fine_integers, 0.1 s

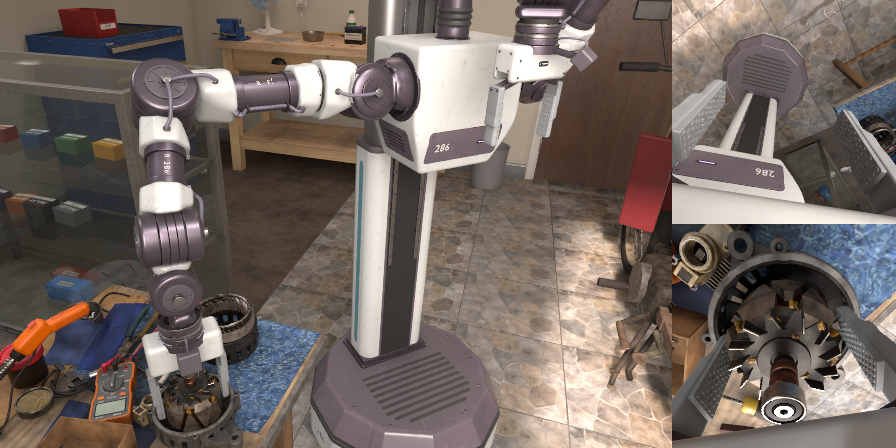R 256 -612 77, 0 0 -100, -3 100 0, 93. L 306 -47 472, 0 0 -100, 0 -100 0, 104. Camera 885 -658 711, -80 39 -46, 43 90 1
25648,-61187,7668,-524,31363,14,9298,30608,-4660,47193,-31399,-18,32,10400

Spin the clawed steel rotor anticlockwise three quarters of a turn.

25564,-61397,7650,-525,31413,-91,8296,30605,-4672,47197,-31409,-19,15,10400
